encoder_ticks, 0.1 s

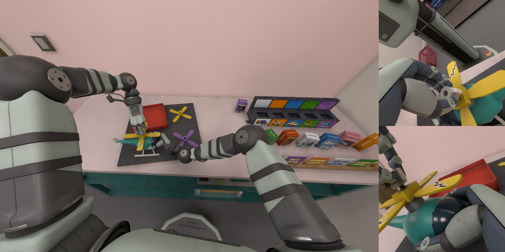R joints 94 -12 34 84 -41 33 10, 450 255 73, -19 97 -18, 98 20 0, 66, tips 13 0 104, 18 77 106, 3 80 106, -11 76 103. L joints 135 17 -7 81 -44 -88 -122, 445 274 158, 0 0 -100, 87 49 0, 13, tips 12 -25 104, 20 -51 105, 5 -51 105, -9 -34 52. Torso joints 661. Base. Head 8 49. Camera 133 13 591, 65 9 -76, 14 -99 0
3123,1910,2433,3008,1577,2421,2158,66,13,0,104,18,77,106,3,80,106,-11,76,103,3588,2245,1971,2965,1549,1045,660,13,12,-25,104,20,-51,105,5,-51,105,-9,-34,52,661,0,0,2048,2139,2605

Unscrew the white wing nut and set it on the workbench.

3122,1910,2434,3008,1580,2422,2159,51,15,31,101,17,61,105,3,71,105,-10,71,103,3640,2312,1976,3031,1628,1154,787,0,15,-46,96,18,-41,102,5,-41,101,-9,-34,50,661,0,0,2048,2139,2605
